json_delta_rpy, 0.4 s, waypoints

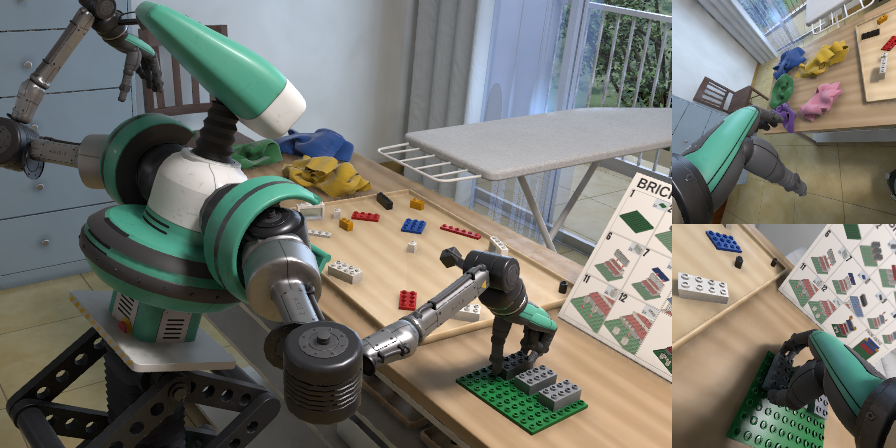R 415 -439 27, 0 1 -100, 100 -2 0, 57, tips 15 10 124, 25 83 125, 6 83 125, -10 43 56, -22 42 51. L 196 471 289, -2 0 -100, -90 -43 2, 96, tips 15 12 123, 21 -106 124, 4 -106 125, -13 -107 122, -28 -104 102. Base. Camera -512 -1130 719, 57 72 -39, 80 -60 5

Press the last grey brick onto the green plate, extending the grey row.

{"right": {"position": {"x": 0.0, "y": 0.1, "z": -1.3}, "rotation": {"roll": 0.0, "pitch": 0.2, "yaw": 0.1}, "grip": 0.67, "thumb": {"thumb_x": -0.1, "thumb_y": -4.4, "thumb_z": 0.1}, "index": {"index_x": -0.3, "index_y": 3.6, "index_z": 0.0}, "middle": {"middle_x": 0.1, "middle_y": 3.7, "middle_z": 0.2}, "ring": {"ring_x": -0.5, "ring_y": -0.3, "ring_z": 0.3}, "little": {"little_x": 1.0, "little_y": -0.9, "little_z": -0.2}}, "left": {"position": {"x": 0.5, "y": -0.2, "z": -0.2}}, "base": {"forward": -0.1, "left": 0.0, "turn_left": 0.0}}
